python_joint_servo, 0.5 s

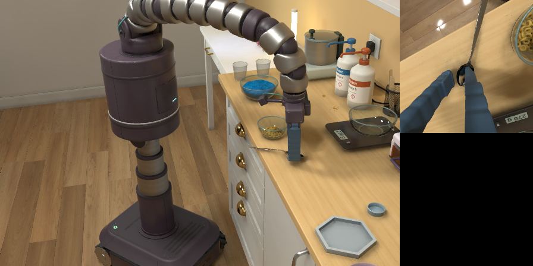R joints 24 27 -9 5 4 26 -34, 733 -123 20, 4 1 -100, -47 88 -1, 28. Torso joints 283. Camera 1255 -1300 831, -52 69 -50, 82 57 -5
arm.servo_j([0.419, 0.470, -0.164, 0.080, 0.069, 0.454, -0.593])
arm.gripper.move(0.028)
torso.move(0.283)

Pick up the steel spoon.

arm.servo_j([0.492, 0.481, -0.211, 0.062, 0.084, 0.470, -0.871])
